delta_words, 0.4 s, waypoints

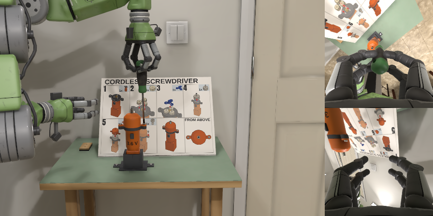R -242 214 1025, 57 6 82, -82 0 57, 47, tips 18 -32 147, 18 32 147, -18 32 147, -18 -32 147. L -67 106 1006, 0 100 0, 73 0 -68, 11, tips 18 16 131, 18 -11 132, -18 -12 131, -18 10 133. Base. Camera 418, 0 21 98, 100 1 0

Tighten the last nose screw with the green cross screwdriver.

R right 0t500500500i500500500m500500500r500500500 L left 2 down 2 away 1 tipnear 1 cw 17 close 11t500486491i501521485m501518487r501480486 B500500500
